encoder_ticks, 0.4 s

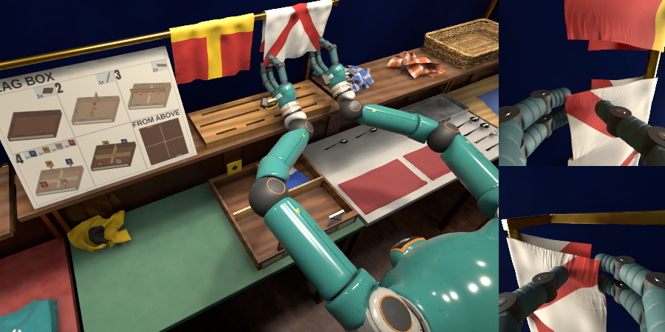R joints 97 45 -60 79 -35 -54 -79, 757 -128 1337, 85 0 53, 53 0 -85, 25, tips 0 -22 145, 12 20 147, -12 21 147. L joints 114 40 -89 73 -25 -66 -64, 757 60 1323, 84 0 54, -54 -1 84, 23, tips 0 22 145, 12 -19 147, -12 -19 147. Torso joints 451. Base. Camera -2 556 1795, 61 -35 -71, -48 -88 2
3146,2563,1367,2946,1650,1433,1150,25,0,-22,145,12,20,147,-12,21,147,3342,2499,1033,2882,1764,1294,1320,23,0,22,145,12,-19,147,-12,-19,147,451,0,0,2048

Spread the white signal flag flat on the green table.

3146,2563,1367,2946,1650,1433,1150,9,0,-14,145,12,11,147,-12,13,147,3342,2499,1033,2882,1764,1294,1320,7,0,14,145,12,-9,147,-12,-9,147,451,0,0,2048
